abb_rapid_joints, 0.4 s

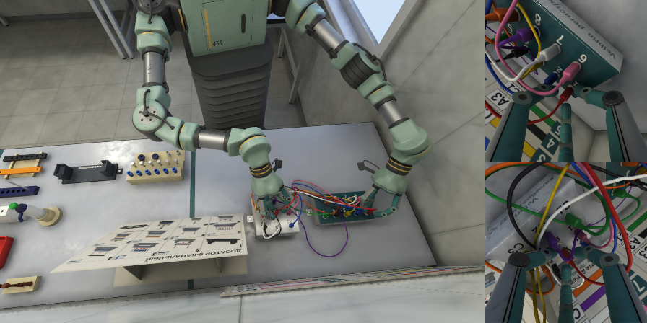R joints 77 16 -83 81 70 -80 77, 684 -11 107, 59 16 -79, 76 21 61, 29, tips 0 -23 147, 19 11 147, -19 11 147. L joints 72 28 -60 34 108 -69 -25, 760 300 72, 48 -37 -80, -63 48 -61, 29, tips 0 23 147, 19 -11 146, -19 -11 147. Torso joints 352. Base. Camera 819 -153 777, -44 12 -89, 28 96 0
T_ROB_R: MoveAbsJ [76.7,15.7,-82.7,80.7,69.5,-79.8,76.8], vmax, fine, tool0;
T_ROB_R: g_MoveTo 29.0;
T_ROB_R: Set_thumb [0.0,-23.5,147.1];
T_ROB_R: Set_index [19.1,11.2,147.0];
T_ROB_R: Set_middle [-18.9,11.0,146.7];
T_ROB_L: MoveAbsJ [72.1,28.4,-60.5,33.8,107.6,-68.5,-24.6], vmax, fine, tool0;
T_ROB_L: g_MoveTo 28.6;
T_ROB_L: Set_thumb [0.0,22.9,146.7];
T_ROB_L: Set_index [19.3,-11.1,146.4];
T_ROB_L: Set_middle [-18.7,-11.0,146.6];
Set_torso [352.4];
Set_base [0.0,0.0,0.0];

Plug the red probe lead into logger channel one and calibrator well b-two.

T_ROB_R: MoveAbsJ [77.9,16.1,-82.3,82.2,71.1,-81.6,77.9], vmax, fine, tool0;
T_ROB_R: g_MoveTo 11.3;
T_ROB_R: Set_thumb [0.0,-14.0,146.1];
T_ROB_R: Set_index [10.8,6.3,146.1];
T_ROB_R: Set_middle [-11.2,6.2,145.9];
T_ROB_L: MoveAbsJ [72.5,30.7,-60.8,38.7,107.2,-69.9,-20.5], vmax, fine, tool0;
T_ROB_L: g_MoveTo 12.8;
T_ROB_L: Set_thumb [0.0,13.7,146.7];
T_ROB_L: Set_index [11.8,-7.2,146.5];
T_ROB_L: Set_middle [-11.7,-7.1,146.7];
Set_base [0.0,-0.1,0.0];
